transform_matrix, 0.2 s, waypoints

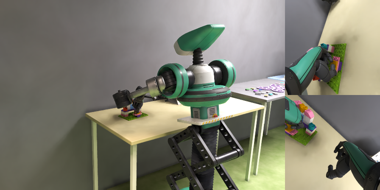R 522 -118 849, 1 0 -100, 100 10 1, 31, tips 16 15 107, 16 78 108, 6 44 74, -10 40 66, -22 39 59. L 552 98 785, 16 19 -97, -78 63 0, 1, tips 18 -34 105, 19 -57 106, 6 -43 74, -10 -40 65, -22 -39 59. Base. Camera -1095 1210 1428, 79 -56 -25, -57 -82 2
right matrix: -0.099 0.995 0.009 0.522 0.995 0.099 0.004 -0.118 0.003 0.010 -1.000 0.849; gripper: 0.031; thumb: 0.016 0.015 0.107; index: 0.016 0.078 0.108; middle: 0.006 0.044 0.074; ring: -0.010 0.040 0.066; little: -0.022 0.039 0.059
left matrix: -0.610 -0.776 0.160 0.552 -0.752 0.630 0.193 0.098 -0.251 -0.002 -0.968 0.785; gripper: 0.001; thumb: 0.018 -0.034 0.105; index: 0.019 -0.057 0.106; middle: 0.006 -0.043 0.074; ring: -0.010 -0.040 0.065; little: -0.022 -0.039 0.059
base: 0.000 0.000 0.000

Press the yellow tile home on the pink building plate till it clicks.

right matrix: -0.099 0.995 0.009 0.522 0.995 0.099 0.003 -0.118 0.003 0.010 -1.000 0.849; thumb: 0.015 0.015 0.107; index: 0.016 0.079 0.108; little: -0.021 0.039 0.059
left matrix: -0.610 -0.776 0.159 0.551 -0.752 0.630 0.194 0.099 -0.251 -0.001 -0.968 0.770; gripper: 0.003; thumb: 0.018 -0.034 0.107; index: 0.018 -0.060 0.108; middle: 0.005 -0.044 0.074; little: -0.021 -0.039 0.060
